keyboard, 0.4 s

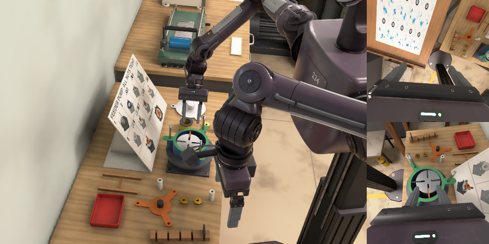R 69 1070 1229, -7 77 -64, -99 0 11, 44. L 116 704 561, 0 100 0, -14 0 99, 110. Base. Camera 1245, 2 66 75, 100 -4 0

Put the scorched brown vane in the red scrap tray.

R> d1 f22 s1
